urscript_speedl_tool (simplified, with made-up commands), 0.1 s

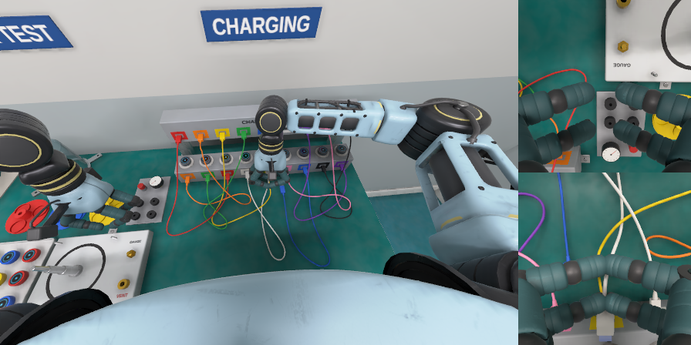R 30 461 250, 1 97 -25, -100 0 -2, 0, tips 19 -4 109, 19 5 110, -19 6 109, -19 -5 109. L -321 386 115, 2 98 -20, -100 0 -10, 14, tips 19 15 109, 19 -15 109, -19 -15 109, -19 15 109. Base. Head -6 57. Camera 1331, 0 84 54, 100 0 0

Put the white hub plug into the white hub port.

right: speedl(in_tool([-0.094, -0.113, -0.129, 0.06, 0.01, -0.10]), a=5)
right: rq_move(255)
right: set_thumb([0.000, 0.011, -0.005])
right: set_index([0.000, -0.011, -0.010])
right: set_middle([0.000, -0.005, -0.010])
right: set_ring([0.000, 0.010, -0.010])
left: speedl(in_tool([0.000, 0.000, 0.000, 0.00, 0.00, 0.00]), a=5)
left: rq_move(223)
left: set_thumb([0.000, 0.000, 0.000])
left: set_index([0.000, 0.000, 0.000])
left: set_middle([0.000, 0.000, 0.000])
left: set_ring([0.000, 0.000, 0.000])
set_base([0.000, 0.000, 0.00])
set_head([0.00, 0.00])
